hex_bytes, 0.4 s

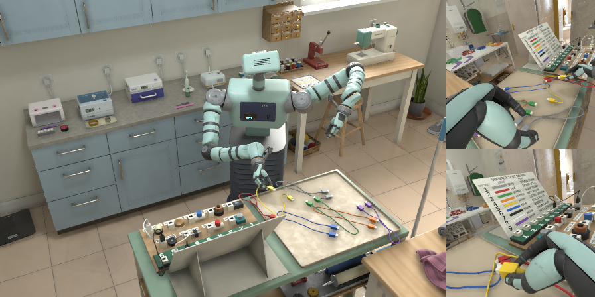R 175 1230 1552, 62 53 -58, -68 -1 -73, 5, tips 13 27 105, 13 53 106, 6 38 54. L 458 1073 1736, -50 87 5, 10 0 100, 15, tips 12 -20 104, 13 -59 105, 6 -36 62. Base. Camera 1320, -1 55 84, 100 2 0

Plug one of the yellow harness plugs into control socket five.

B886C87ABA8E5955F7FFF8018197F4800800800800800800800800800800800800D00800800800800800800800800800800800800
